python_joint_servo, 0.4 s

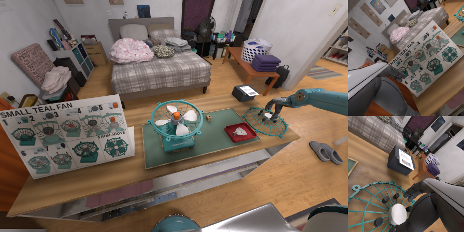R joints 97 75 -119 55 100 -28 13, 496 -695 69, 0 0 -100, 86 -51 0, 73, tips 15 3 124, 24 91 126, 6 90 125. L joints -5 64 68 138 89 -111 24, 300 427 317, 0 0 -100, -100 0 0, 96, tips 15 12 123, 21 -106 124, 4 -106 125. Torso joints 273. Base. Head -14 46. Camera 160 -20 550, 68 -17 -72, -25 -97 0
right.servo_j([1.696, 1.313, -2.081, 0.964, 1.745, -0.497, 0.228])
right.gripper.move(0.073)
right.move_thumb(0.015, 0.003, 0.124)
right.move_index(0.024, 0.091, 0.126)
right.move_middle(0.006, 0.090, 0.125)
left.servo_j([-0.091, 1.108, 1.192, 2.404, 1.556, -1.945, 0.425])
left.gripper.move(0.096)
left.move_thumb(0.015, 0.012, 0.123)
left.move_index(0.021, -0.106, 0.124)
left.move_middle(0.004, -0.106, 0.125)
torso.move(0.273)
base.move(0.000, 0.000, 0.000)
head.move(-0.250, 0.799)

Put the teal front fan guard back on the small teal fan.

right.servo_j([1.620, 1.281, -2.061, 0.911, 1.820, -0.456, 0.175])
right.gripper.move(0.049)
right.move_thumb(0.015, 0.016, 0.124)
right.move_index(0.024, 0.079, 0.126)
right.move_middle(0.006, 0.077, 0.125)
